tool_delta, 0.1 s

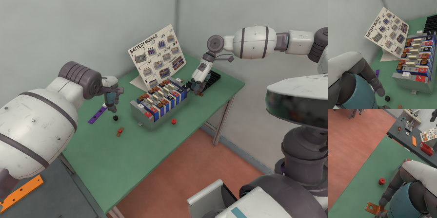R 178 712 759, -1 100 0, -72 0 -69, 4, tips 21 42 153, 24 76 155, 9 55 79. L -204 541 504, 0 100 1, -1 1 -100, 10, tips 22 -37 153, 23 -80 155, 8 -55 93. Base. Camera 850, -1 75 66, 100 2 0

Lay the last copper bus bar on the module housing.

R484519479500501471496t502515496i502485495m500500500 L499499501500500500500t500500500i500500500m500500500 B500500500
